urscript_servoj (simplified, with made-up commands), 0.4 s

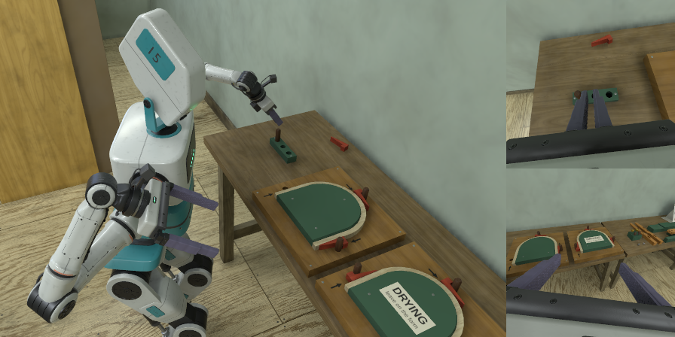R joints 113 125 -36 135 -54 89 22, 242 -387 403, 86 11 -50, 8 -99 -8, 128. L joints 75 91 -65 129 -115 84 66, 438 455 166, 50 27 -82, 47 -88 0, 12. Torso joints 303. Base. Camera 320 -1116 1157, 1 78 -62, 100 1 3
right: servoj([1.9774, 2.1865, -0.6230, 2.3609, -0.9433, 1.5465, 0.3775])
right: rq_move(0)
left: servoj([1.3147, 1.5951, -1.1285, 2.2479, -2.0056, 1.4598, 1.1460])
left: rq_move(231)
set_torso([0.303])
set_base([0.000, 0.000, 0.0000])

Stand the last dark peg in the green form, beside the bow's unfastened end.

left: servoj([1.2415, 1.6590, -1.1898, 2.1959, -2.0654, 1.3458, 1.1719])
left: rq_move(175)
